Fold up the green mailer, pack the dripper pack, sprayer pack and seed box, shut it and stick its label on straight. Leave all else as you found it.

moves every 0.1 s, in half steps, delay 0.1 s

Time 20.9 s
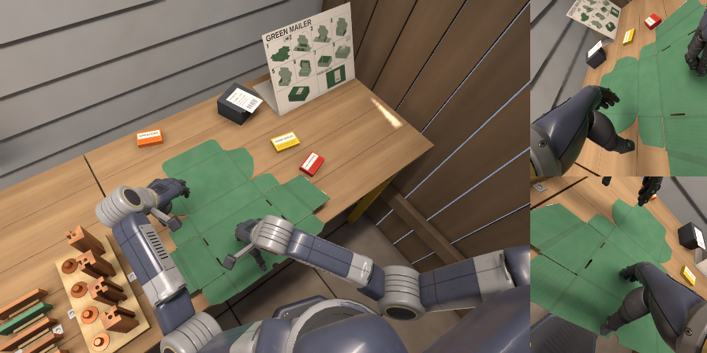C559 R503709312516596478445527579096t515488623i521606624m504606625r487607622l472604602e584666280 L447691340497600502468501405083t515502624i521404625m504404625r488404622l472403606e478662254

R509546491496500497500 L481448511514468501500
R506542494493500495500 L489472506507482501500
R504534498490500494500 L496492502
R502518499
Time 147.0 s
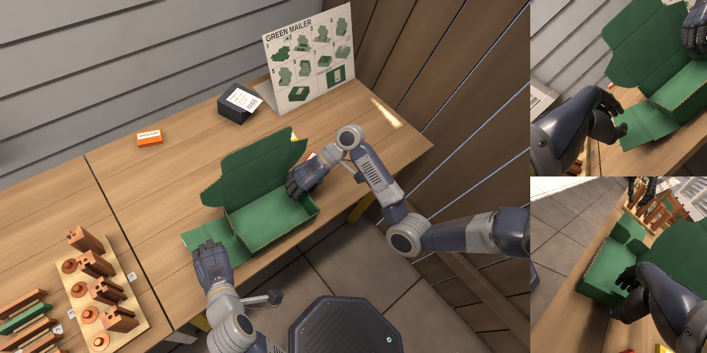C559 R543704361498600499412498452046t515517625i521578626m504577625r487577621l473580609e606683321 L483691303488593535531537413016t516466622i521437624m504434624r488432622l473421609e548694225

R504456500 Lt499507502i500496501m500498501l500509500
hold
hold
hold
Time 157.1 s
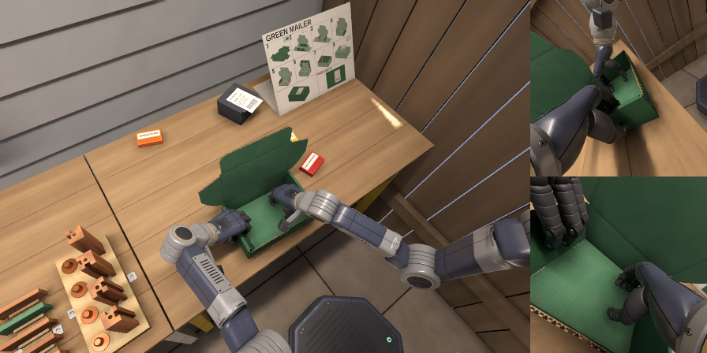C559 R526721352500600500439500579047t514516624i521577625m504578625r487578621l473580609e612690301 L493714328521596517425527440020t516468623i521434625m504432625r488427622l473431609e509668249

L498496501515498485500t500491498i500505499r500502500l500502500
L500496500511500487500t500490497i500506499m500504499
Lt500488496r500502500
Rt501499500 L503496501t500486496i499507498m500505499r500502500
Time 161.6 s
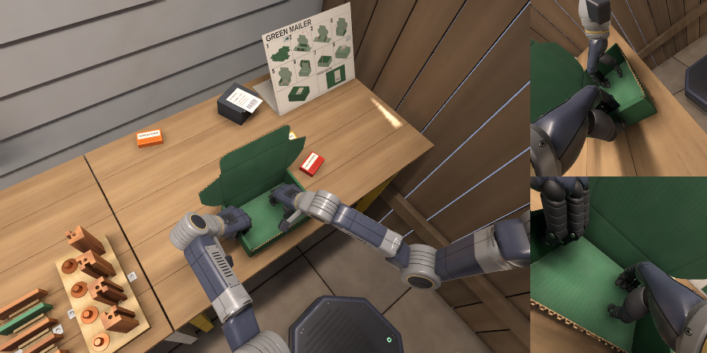C559 R526721352500600500439500579043t515520624i521578625m504577625r487578621l473580609e612689301 L494714328502600503422503437008t516464623i520442624m504440624r488438621l473438608e508667248

Rt500491500i500499500
L500510500496500502500
hold
Lt503466482i500514495m500506499
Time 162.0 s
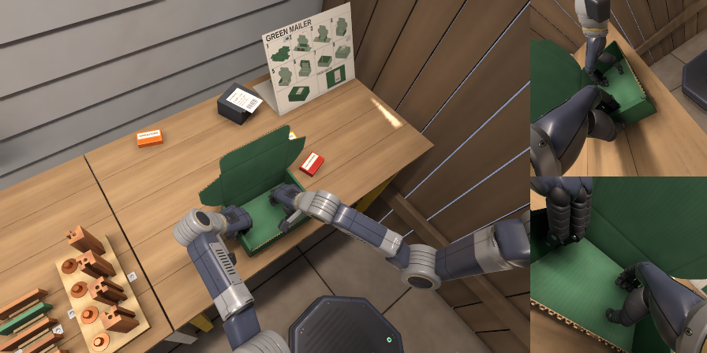C559 R526721352499600500439499579050t515512624i521578625m504577625r487578621l473580609e612689301 L494714328501600501422501437008t516464623i520442624m504440623r488438621l473438608e508667249

Rt500499501m500501500
Rt500500501i500498500 L496506502503498494500
Rt500501501 L495504503511496487500
L495500503514496483500
Rt500501500i500501500 L496498502514496483500
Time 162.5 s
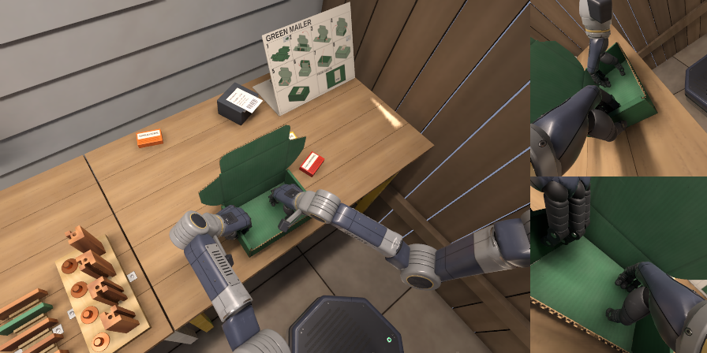C559 R526721352500600500439500579049t515514625i521577625m504578625r487578621l473580609e612689301 L493714329507600507423510437008t516464623i520442624m504439625r488437621l473437609e508667248

Ri500501500 L496498502514498483500
Rt500501500 L497496499515498482500
Rt500501500 L499496498515498482500
L502494499515498482500i500511496r500504499
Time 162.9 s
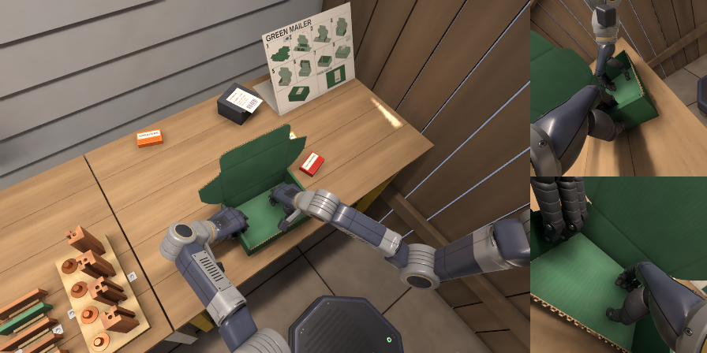C559 R526721352500600500439500579048t515514625i521577625m504578625r487578621l473580609e612689301 L492714329520597517426526438004t515461622i520443624m504441625r488437621l473434609e509667249

Rt500502500 L500494500515498482500t504469483
L500492500518498483500i500512495
Rt501501500 L501492502514498488500
Rt502500500 L500492504510496492500
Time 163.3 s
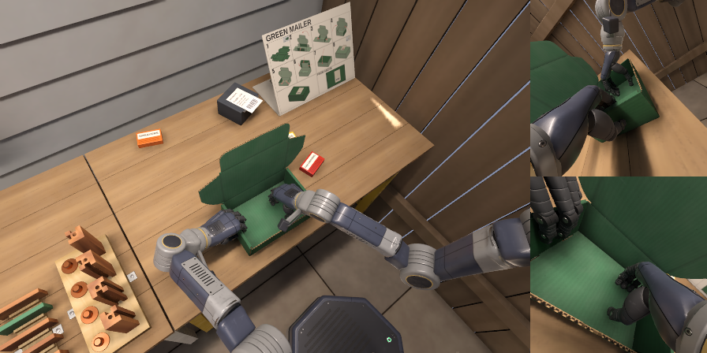C559 R526721352500600500439500579047t513517624i521579625m504578625r487578621l473580609e612689301 L493714329532591525430540442005t516461622i521442624m504440625r487438621l473432609e509666251

Rt503499500 L500492504t503470484
Ri500498500
Rt504498500
Ri500497500
Rt503498500
Rt503498501i500496500
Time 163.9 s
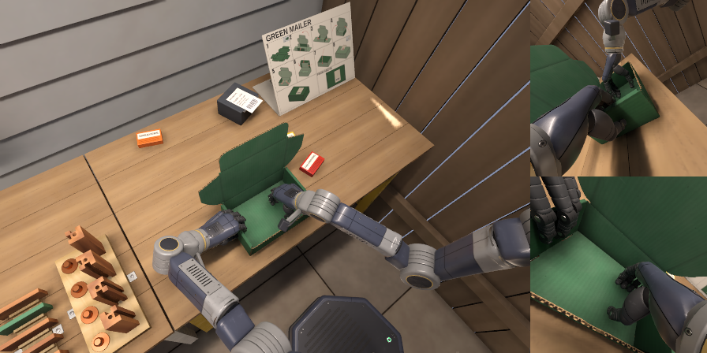C559 R526721352499600500439499579047t515517624i521580625m504578625r487578621l473580609e612690301 L493714329533591526430542442005t516461622i521442624m504440625r487438621l473432609e509666251

hold
Rt502498501i500496500
L502492504504496498500
Rt502497500i500498500 L502492504495496507500
L503494505489496517500
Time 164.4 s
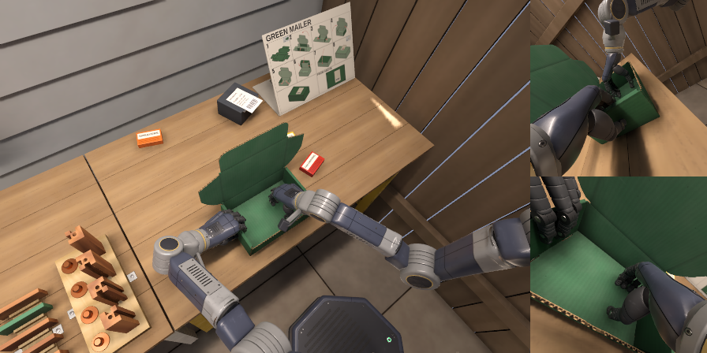C559 R526721352500600500439500579045t515517624i521577625m504578625r487578621l473580609e612689301 L493714329532591525429540442005t516461622i521442624m504440625r487438621l473432609e509666251

Rt502496500 L506496506485496522500
L507498505483496523500
Ri500499500 L507500505481496524500m501506497r501504499e493498492
Rt500498501 L506500503480498522500i499513495
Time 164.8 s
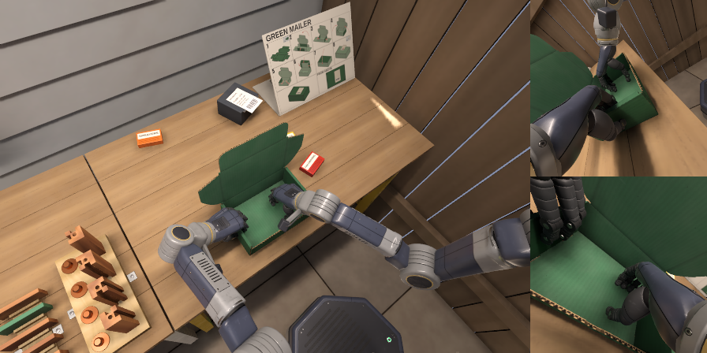C559 R526721352500600500439499579047t516515624i521577626m504578625r487578621l473580609e612690301 L493714329515598513425520437004t516461622i521443624m504440625r487438621l473435609e509667248

L506502503482498521500l500504500
Rt499498501 L506504503485498518500t503469483i499515494m500508497
Ri501500500 L504504503490498510500
Rt499497500i500501500 Lt503468483r500503499l500503499
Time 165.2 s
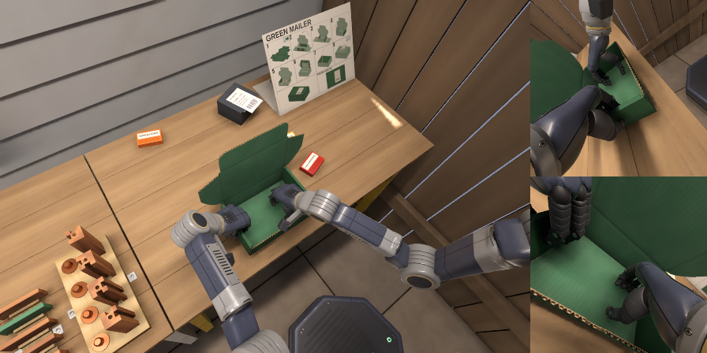C559 R526721352500600500439500579045t516517625i521576626m504578625r487578621l473580609e612689301 L493714329501600501424501436004t516461622i520443624m504441624r488439621l473438609e508666249

hold
Rt499496500
R503502501t499496500i500501500 Lt503471485i500512495m501506498l500502500
R500478509500498500500e486494496 Lt502477490i500509498m500504500r500501500
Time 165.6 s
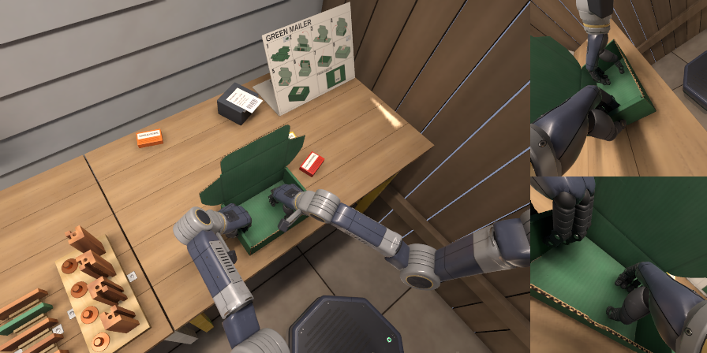C559 R526721352500600500439500579047t516516625i521577625m504578625r487578621l473580609e612689301 L493714329500600500424500435004t516461623i520443624m504441624r488439621l473438608e508666249

R498446517500496500500 Lt501481493i500506499m500503500
R495420516502494499500t500501500 Lt500484494i500505499m500502500
R497410511t500497500i500505500m500505500r500506500l500505500 Lt500486495i500504499r500501500
R498404501501498502500t500490500i500513500m500513500r500513500l500510499 Lt500488496i500503499m500501500
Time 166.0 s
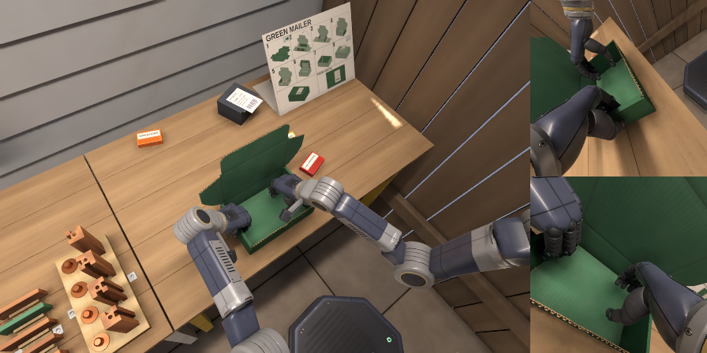C559 R525706355500600500436500577051t515513625i521579626m504579625r487579622l473582609e605686302 L493714330500600500424500435005t516462623i521442625m504441625r488439621l473439609e508666249

R496410484502498504500 L501504497500500500500t500489496
R484446445506496506500m500507500 Lt500490496i500502499l500501500
R472484408508492511500
R470502391509490513500 Lr499500500
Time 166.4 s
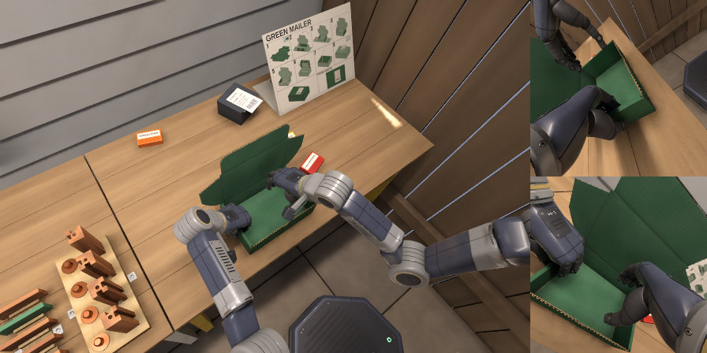C559 R521694344495600504434493575072t515504625i521590626m504591625r487591621l473590608e603685299 L493714330500600501424500435006t516462623i521442625m504440626r488439621l473439609e508666249

R469504389509492513500 Lt500491497
R468504392509492513500
R471508397509492513500
R473524426505494509500 Lt500492497
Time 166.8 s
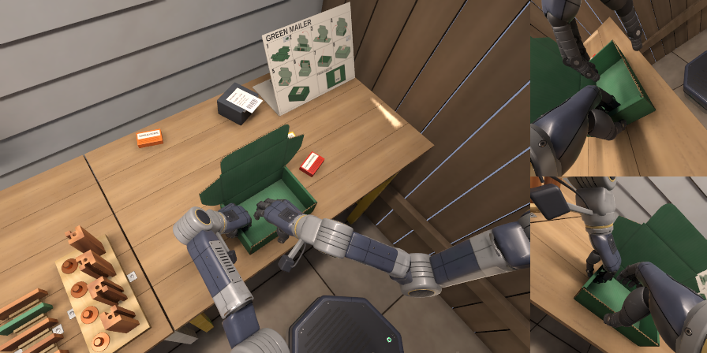C559 R513695321485598512431481569072t515503625i521590626m504591625r487591621l473590608e608688294 L493714330500600501424501435006t516462623i521442625m504440626r487439621l473439609e508666249

R476538461502496504500 Lr501501500
R487530484 Lm500502499
R497514495
hold
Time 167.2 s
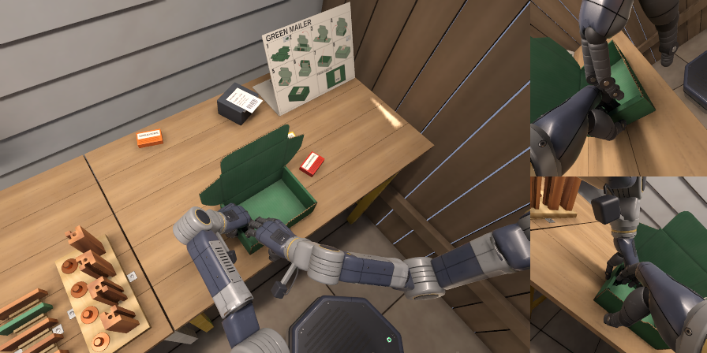C559 R509701316483598512430479568072t515503625i521590626m504591625r487591621l473590608e609688293 L493714330500600501424501435006t516462623i521442625m504440626r488439622l473439609e508666249

R502500499
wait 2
R502508504
R502518504500498500500
R504522503
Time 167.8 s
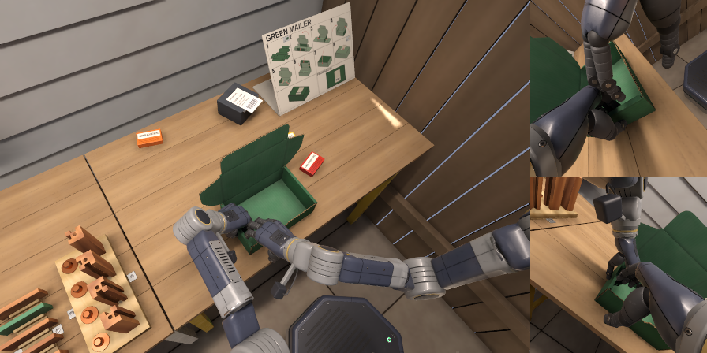C559 R509702316483598512430479568072t515503625i521590625m504591625r487591621l473590608e610688293 L493714330500600501424501435006t516462623i521442625m504440626r488439622l473439609e508666249

R503518501
R503510501
hold
R503506501
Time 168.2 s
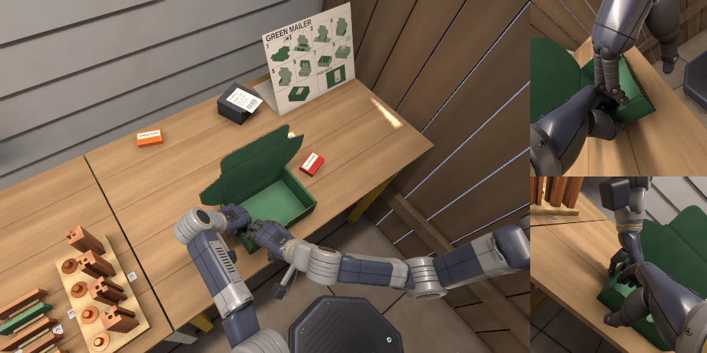C559 R509705316482598512429479567072t515503625i521591625m504591625r487591621l473590608e611689293 L493714330500600501424500435006t515462623i521442625m504440626r488439622l473439609e508666249

hold
hold
R503512501 Lt500494499i500502500l501501500
R504518503 Lt500496499i500501500
R506520503 L502506499496498502500m500501500
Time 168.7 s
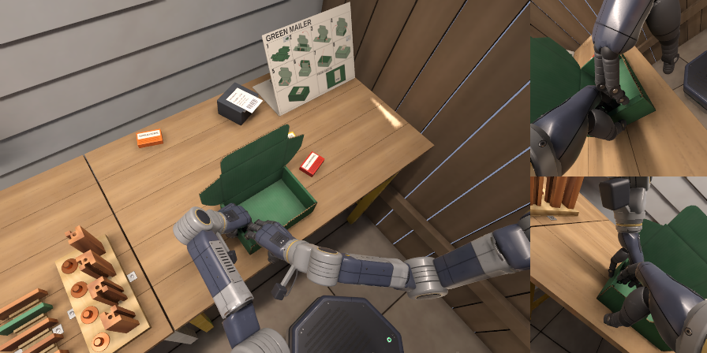C559 R509705316481597513429478567072t515503625i521591625m504591625r487591621l473590608e612689293 L493714330500600501424500435006t515462623i521441625m504440626r488439622l473438609e508666249

R507524505 L501508502t500497499
R506526506497500495500 L502510504496498502500
R507526508 L500512504496498505500t500497500
R508528510i500497501 L500512504496498505500
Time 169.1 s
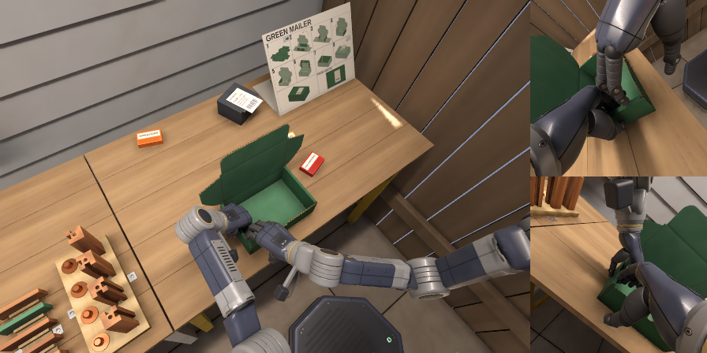C559 R509706316479597513429476566073t515503625i521593625m504591625r487591621l473590608e613690294 L493715330498600499425498434007t515463624i521442625m504440626r488439622l473439609e508666250

R510530510 L500510504495498503500t501497499
Ri500496501 L501508506495498503500
R507530508 L501508506497498504500
R505530509i499494501 L500508504497498504500l499499500
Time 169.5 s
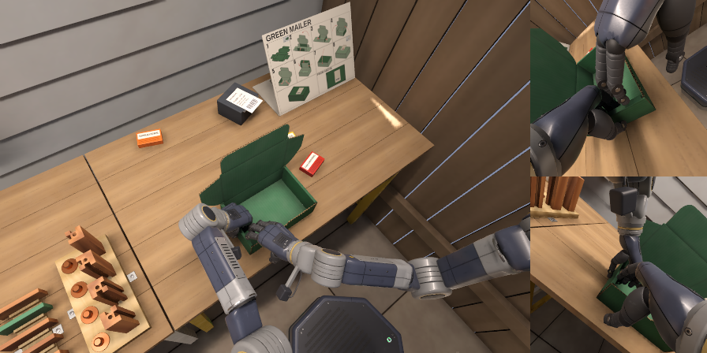C559 R510706316478597514429475566074t515503625i522593625m504591625r487591621l473590608e614690294 L493716331495600496426493433008t516464624i521442625m504440626r488439622l474439609e508665251

L500508504i500501500
Ri498494501 Lt500497499
Ri498493501
hold
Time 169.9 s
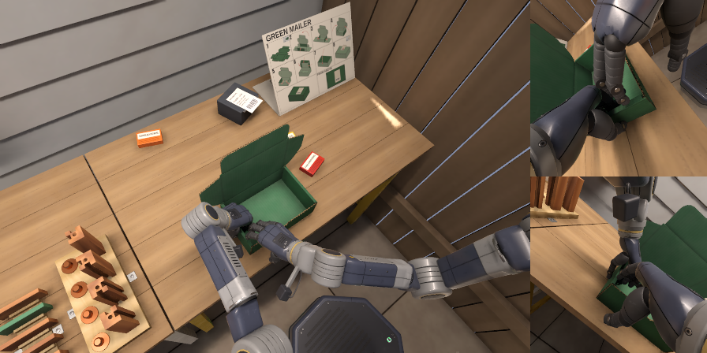C559 R510706316478596514429474566073t515503625i521593625m504591625r487591621l473590608e614690294 L493717331494600495426492433008t516465624i521443625m504441626r488439622l473438609e508665251

Ri498493501 Lt500496499
R508528510i498492501 Lt501492498i500502499
R508514510 Lt502481493i499507497m501505497r500502499
R508498510 Lt502481493i499508497l500501500
R508476510i498491501 Lt500495498i500502499m500502499r500501500l500501500
R515454510 Lt500503501i500499501m499499501r500499500l500499500
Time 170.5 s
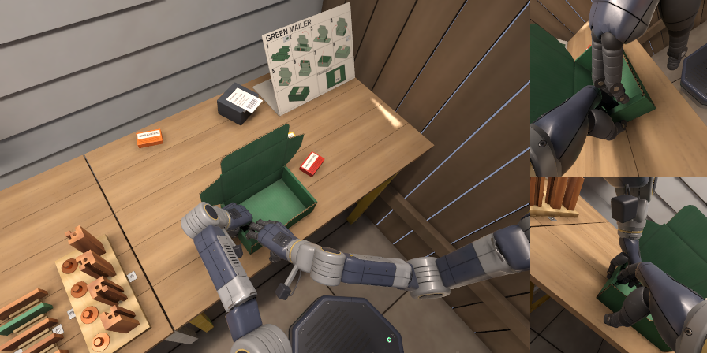C559 R510705317481597513429477567071t515503625i520589626m504591625r487591621l473590608e612690294 L493718331494600495426492433005t516462623i521443625m504441625r488440621l473438609e508666252

R528438514i501501500 Lt500504501i500497501m499497501r500497500l500497500
R548440522i501505499 L504498498502500499500t500505500i500496500m500496500r500496500l500495500
R574454535500500496500i501506499e523510501 Lt500505500i500495500m500495500r500495500l500495500
R593466545 L502496499502498499500t499510500i500489500m500490500r500491500l500491500
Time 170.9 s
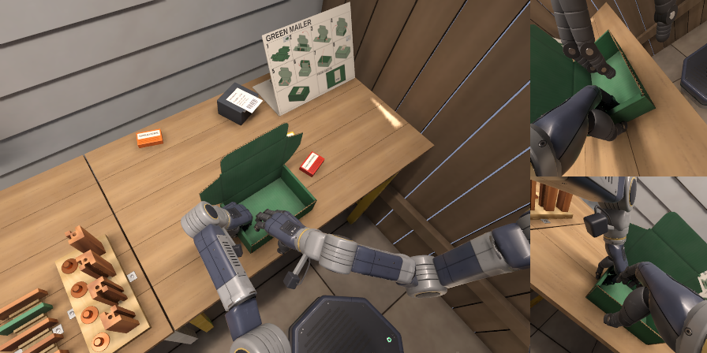C559 R518693321483598512429479567071t515503625i520588626m504591625r487591621l473590608e614690294 L493718331495600495426493433014t516467624i521440625m504438625r488436621l473435609e508666251

R599470548500500496500 L502498499502498499500m500492500r500493500
R599470548 L502498499502500499500t499506500
R599470548500502496500 L502498499501500497500t500503500
R597472547 L502498499501500497500
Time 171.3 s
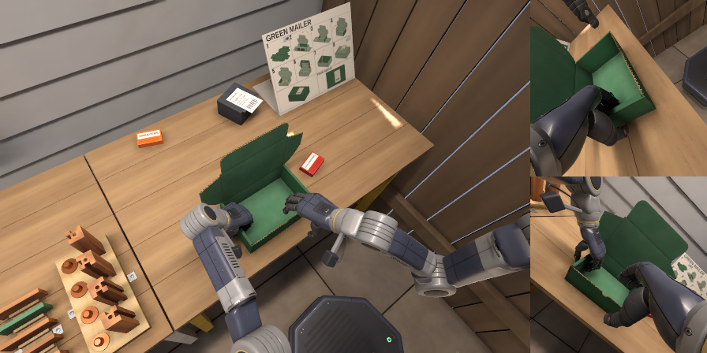C559 R540686331485598512428481567072t515503625i521591625m504591625r487591621l473590608e624693297 L493717331496600496426495433032t515476624i521430625m504429625r488429621l473427609e508666251

R579478536501500497500 L502498499502500499500
R557484526501500497500 L502494499502500499500t500504500i500497500m500497500r500497500l500496500
R530490513 L501476497504500498500
L501454497504500495500t500504500i500496500m500497500r500497500l500496500
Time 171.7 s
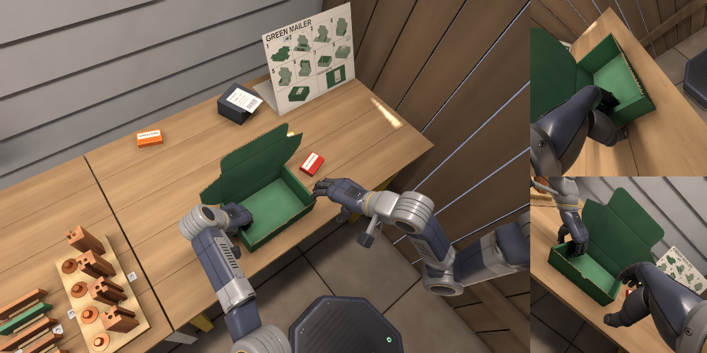C559 R555682338487598512428482568072t515503625i521591625m504591625r487591621l473590608e629694298 L493716331498600497426496433036t515479624i521428625m504427625r488427621l473425609e508666250

L501434497506500494500t500505500i500495500m500496500r500495500l500496500
L500422496506498494500r500496500
R502500499 L496424480508480493500t500510500i500490500m500489500r500490500l500490500
L492430461511458494500e502524437
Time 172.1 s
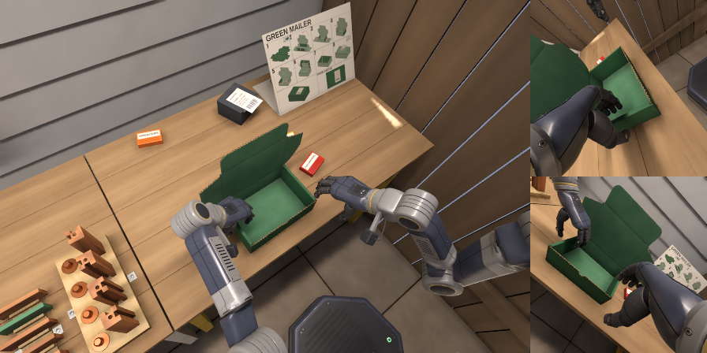C559 R555682339487598512428482568072t515503625i521591625m504591625r487591621l473590608e628694298 L492701331501600502428503431046t515484624i521422626m504423625r488422621l473420609e506665246

L489438442511438494500r500494500e519544414
L485444431511426494500
L483446427512420493500
L486448432512424493500
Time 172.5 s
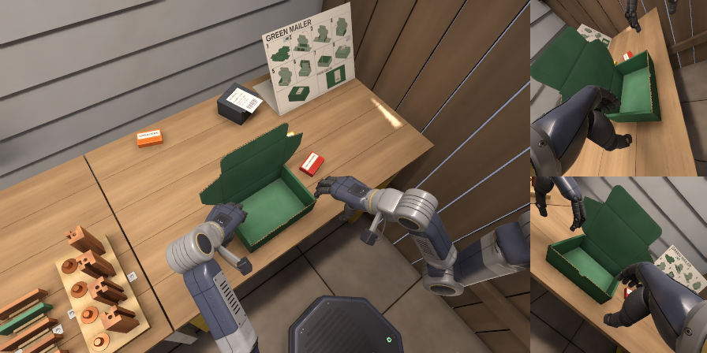C559 R555682338487598512428482568072t515503625i521591625m504591625r487591621l473590608e629694298 L489688318502599512470512405062t515491624i521415626m504414625r488414621l473412609e514677228

L494466455507448496500
L497484479502476499500
L500494496500492500500
L502498499
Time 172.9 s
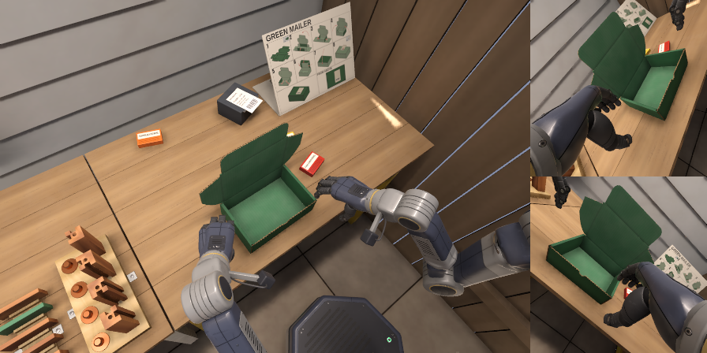C559 R555682339487598512428482568072t515503625i521591625m504591625r487591621l473590608e628694298 L487682310499598518503518402062t515491624i521415626m504414625r488414621l473412609e520681224

hold
hold
hold
hold
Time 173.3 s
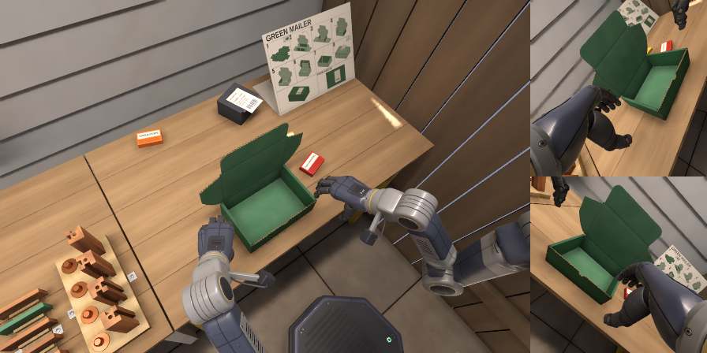C559 R555682339487598512428482568072t515503625i521591625m504591625r487591621l473590608e628694298 L487682310500598518503518402062t515491624i521415626m504414625r488414621l473412609e520681224

R526506543494496501500t500498500i500502500m500502500r500502500l500502500
R550514587487494500500
R559518604485492501500l500502500
R556518602485492501500l500502499
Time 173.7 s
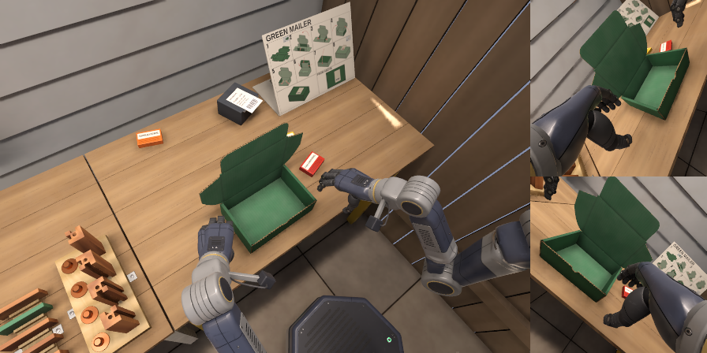C559 R561684350487599505426487566076t515502625i521592625m504592625r487592622l473592608e628694300 L487682310500598518503518402062t515491624i521415626m504414625r488414621l473412609e520681224

R545516599485492501500
R526514598485492501500
R488516595488492502500e423468556
R454516596488492502500
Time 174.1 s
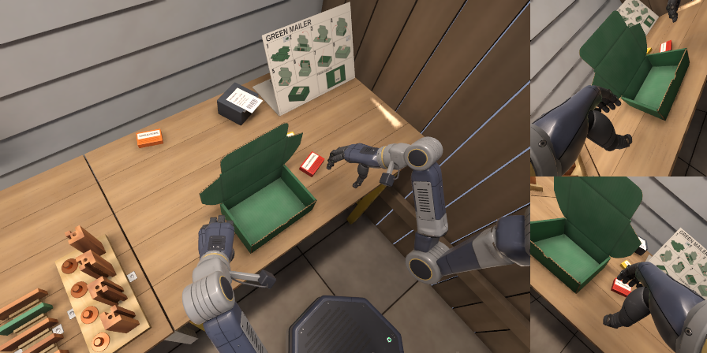C559 R569688372486599492422493562076t515501625i521592625m504592625r487592621l473591608e614690310 L487682310499598517503517402062t515491624i521415626m504414625r488414621l473412609e520681224

R440516594487494500500
R442520591487494500500
R454534571491494500500
R469550547496496500500
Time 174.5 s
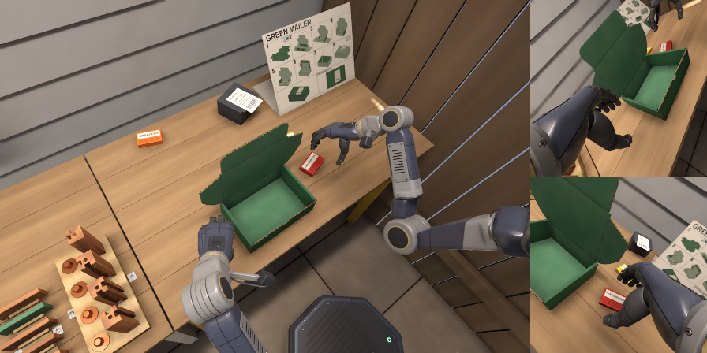C559 R557692392485597480418499558076t515501625i521593625m504592625r487592621l473591608e603679325 L487682310499598517503517402062t515491624i521415626m504414625r488414621l473412609e520681224

R485558522498500501500
R496556505
R503538496
hold
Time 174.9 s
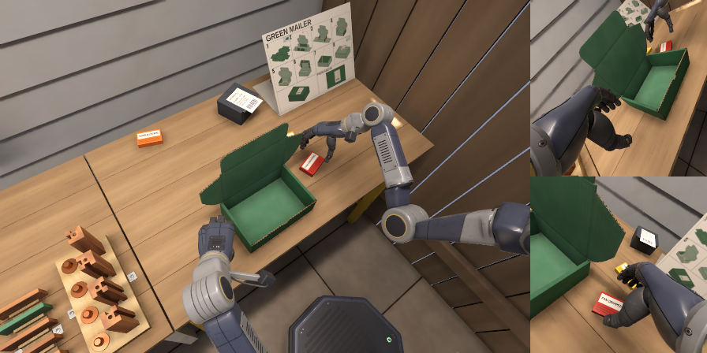C559 R554704396485596478418501557076t515501625i521593625m504592625r487592621l473591608e604680325 L487682310499598517503517402062t515491624i521415626m504414625r488414621l473412609e520681224

hold
hold
R497528490500498500500t500501500i500498500m500499500l499502499
R496554484500496500500t500506500i500496500m500498500
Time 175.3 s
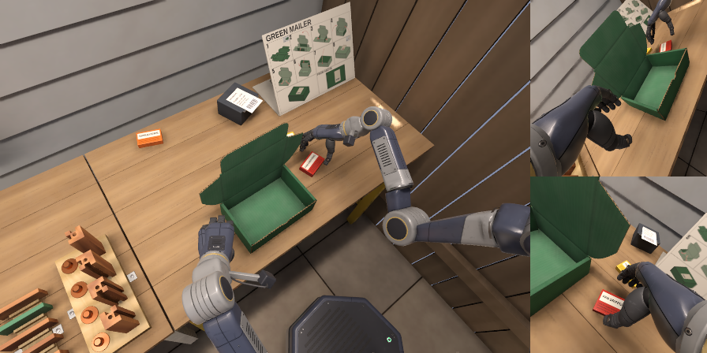C559 R553705396485597479418500557076t515501625i521592625m504592625r487592621l473591608e605681324 L487682310500598517503517402062t515491624i521415626m504414625r488414621l473412609e520681224

R498556488t500501500i500498500m500499500
R502544495i500501500
R502534499
R503528501
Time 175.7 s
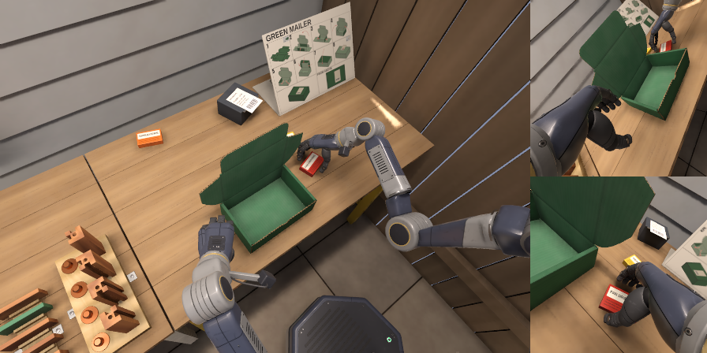C559 R553717394486597478417500556073t515503625i521591625m504591625r487592621l473590609e608684322 L487682310499598517503517402062t515491624i521415626m504414625r488414621l473412609e520681224

R502514499
hold
hold
Rt500502500i500495500m500496500r500496500l499497500
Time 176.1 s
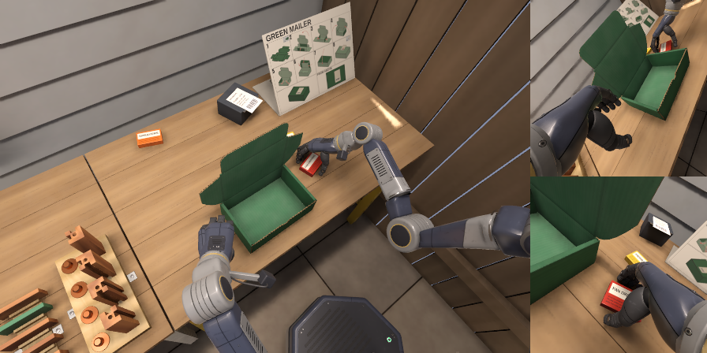C559 R553720394486597478417500556073t515503625i521591625m504591625r487592621l473590609e608684321 L487682310499598517503517402062t515491624i521415626m504414625r488414621l473412609e520681224

Rt500510500i500488500m500488500r500488500l499489500
Ri500488500m500488500r500488500
Rt500509500i500494500m500490500r500489500
Rt500507500i500495500r500495500
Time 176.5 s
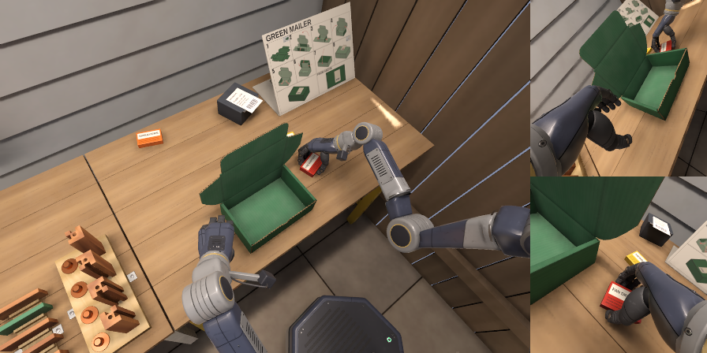C559 R553720394486597478417500556053t515511625i521580625m504579625r487580622l473579609e608684321 L487682310500598517503517402062t515491624i521415626m504414625r488414621l473412609e520681224

Rt500502500i500498500m500500499r500495500l500498500
Rt500508499i500496499m500499499r500499500
Rt500513498i500494499m500498499r501498500
hold
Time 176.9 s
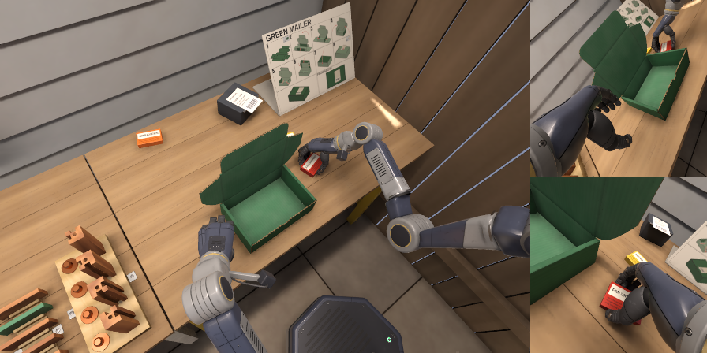C559 R553720394486597478417500556051t516513625i521579625m504579625r487578622l473577609e608684321 L487682310500598517503517402062t515491624i521415626m504414625r488414621l473412609e520681224

Rt500515498i500491499m500494499l500497500
Ri500490499l500496500
Rl500499500
Rl500499500
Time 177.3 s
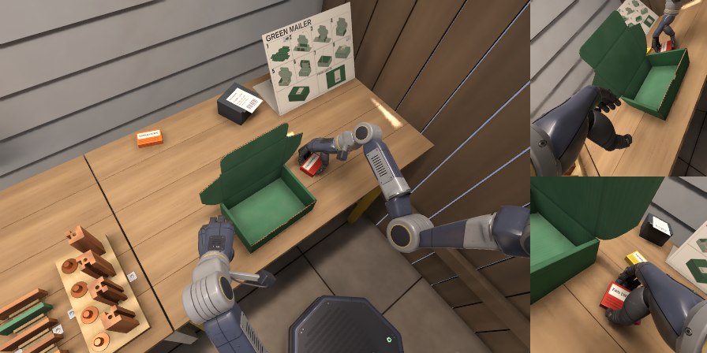C559 R553720394486597478417500556050t516513624i521578625m504578625r488577622l472576609e608684321 L487682310499598517503517402062t515491624i521415626m504414625r488414621l473412609e520681224

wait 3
R502496499
R502476499
R502450499
R502424499e478484510
R502408499
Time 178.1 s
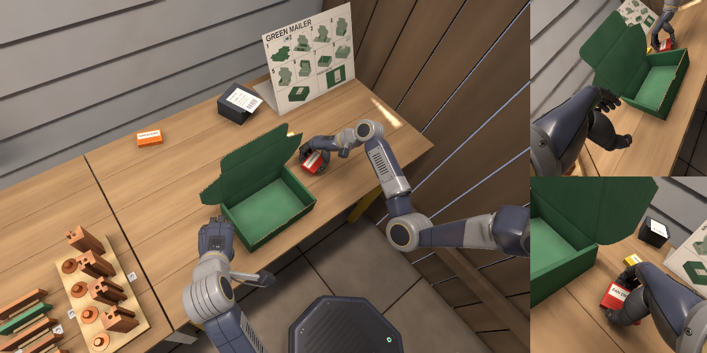C559 R553713394486597479417500556050t516513624i521578625m504577625r488577622l472576609e606682322 L487682310500598517503517402062t515491624i521415626m504414625r488414621l473412609e520681224

R502402499t498515498i500492499m500496500r499498500l501499500
R503410501
R503444501
R502480499
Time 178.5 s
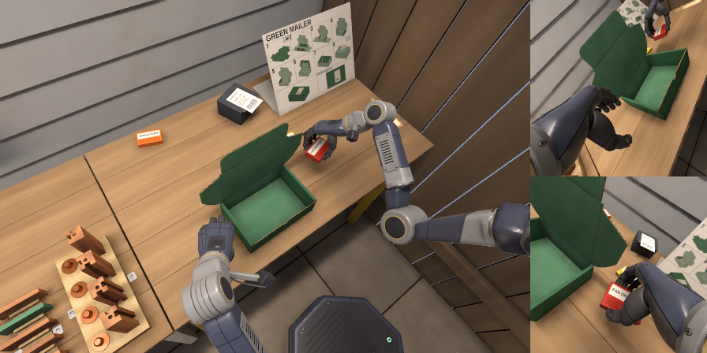C559 R553693394486597479417500556050t515513624i521578625m504578625r487577622l473576609e601678327 L487682310500598517503517402062t515491624i521415626m504414625r488414621l473412609e520681224

hold
hold
hold
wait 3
R522496454500506500500
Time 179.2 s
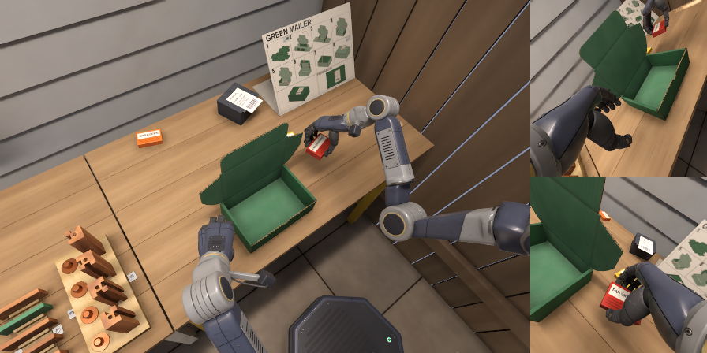C559 R553692394486597478417500556050t515513624i521578625m504578625r487577622l473576609e601677327 L487682310499598517503517402062t515491624i521415626m504414625r488414621l473412609e520681224

R541492409500512500500
R549490393500514500500
R549490393500514500500
R550494395500514500500
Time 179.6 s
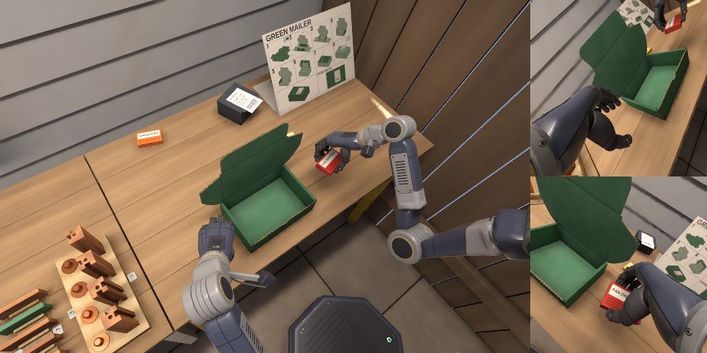C559 R562691373484597481423500564050t515513624i521578625m504578625r487577622l473576609e612688311 L487682310500598517503517402062t515491624i521415626m504414625r488414621l473412609e520681224

R540494398498512501500
R500494404497512499500t500515499m501495499r501497499l499499500 L502500499
R458494411497514499500
R433494416500514500500
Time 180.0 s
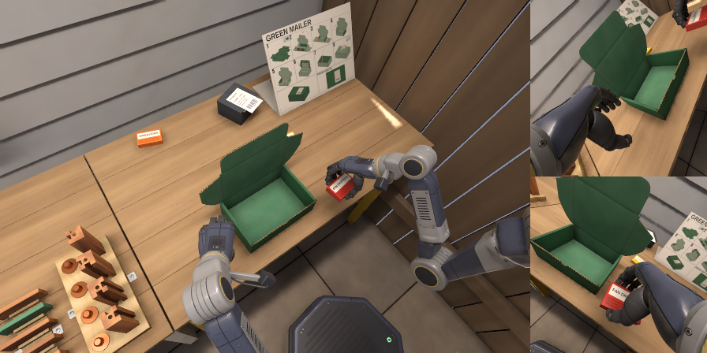C559 R561689352482597482430500571050t515512625i521577625m504577625r487577622l473576609e625693300 L487682310499598517503517402062t515491624i521415626m504414625r488414621l473412609e520681224

R424496416500514500500e493498479
R423496417498514501500 L502498499
R425496429498512501500
R429508486500508500500
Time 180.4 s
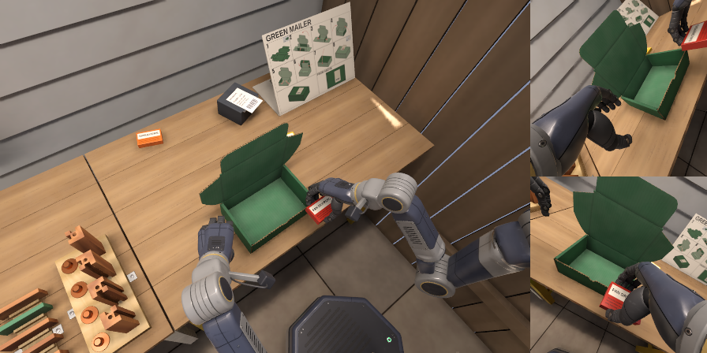C559 R544689335480597484438500578050t515512625i521577625m505577625r488577622l472576609e622693296 L487682309500598517503517402062t515491624i521415626m504414625r488414621l473412609e520681224

R437520543
R462518548
R488508525
R502500508
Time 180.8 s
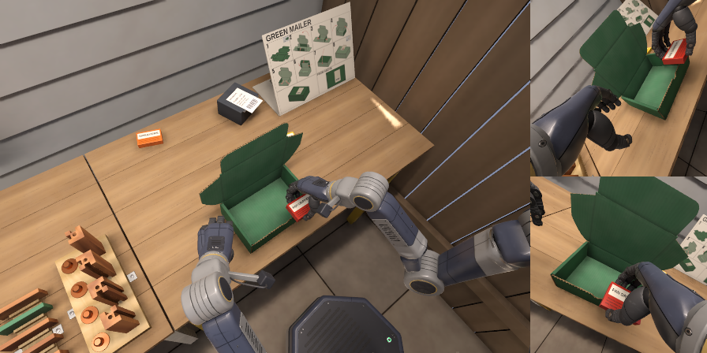C559 R534692342480597484439501579050t515512625i521577625m505577625r488577622l472576609e614690298 L486682310500598517503517402062t515491624i521415626m504414625r488414621l473412609e520681224

R504498503
hold
hold
hold
